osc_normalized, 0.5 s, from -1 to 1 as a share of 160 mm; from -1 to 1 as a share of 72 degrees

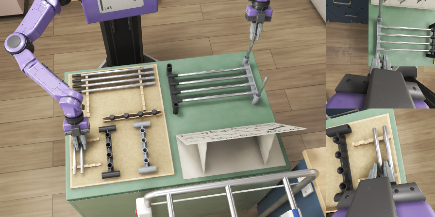R 672 -280 29, 51 -5 -86, -10 -100 0, 19. L 433 507 218, 42 -11 -90, -23 -97 0, 11. Base. Camera 1274 -91 1357, -46 12 -88, 23 97 1

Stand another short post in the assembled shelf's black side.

[0.000, 0.002, -0.002, -0.001, 0.003, 0.000, 0.99, 0.001, 0.000, -0.097, 0.000, 0.000, 0.000, 0.99, 0.000, 0.000, 0.000]
